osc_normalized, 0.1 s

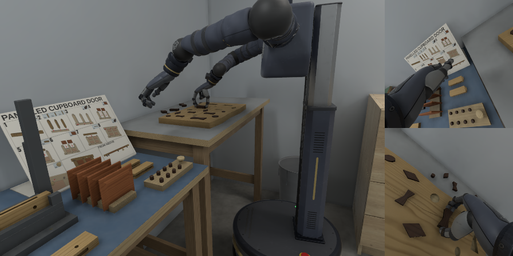R 459 -128 886, 2 -1 -100, 97 -23 2, 50, tips 16 15 125, 24 80 125, 6 79 126, -10 43 56, -22 42 51. L 467 385 973, 0 0 -100, -100 0 0, 0, tips 64 -96 80, 23 -81 105, 5 -84 111, -13 -78 106, -32 -69 91. Base. Camera 92 1173 1133, 30 -91 -27, -95 -30 -5

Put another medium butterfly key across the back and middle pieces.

[0.001, 0.001, -0.008, 0.000, 0.000, 0.000, 0.27, 0.000, 0.000, 0.000, 0.000, 0.000, 0.000, 0.000, 0.000, 0.000, 0.000, 0.000, 0.000, 0.000, 0.000, 0.000, 0.000, 0.000, 0.000, 0.000, 0.000, 0.000, 1.00, 0.000, 0.000, 0.000, 0.000, 0.000, 0.000, 0.000, 0.000, 0.000, 0.000, 0.000, 0.000, 0.000, 0.000, 0.000, 0.000, 0.000, 0.000]
